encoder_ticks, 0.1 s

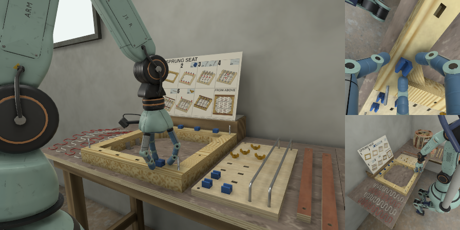R joints 19 -2 143 8 27 -25, 250 -94 49, 3 -2 -100, 100 -2 3, 44, tips 0 -30 147, 26 16 147, -25 15 147. Torso joints 152. Base. Camera -200 -458 283, 81 56 -18, 56 -83 -4
2267,2023,3670,2134,2356,1768,44,0,-30,147,26,16,147,-25,15,147,152,0,0,2048

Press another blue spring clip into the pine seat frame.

2267,2023,3670,2134,2356,1768,38,0,-27,147,23,14,147,-23,14,147,152,0,0,2048
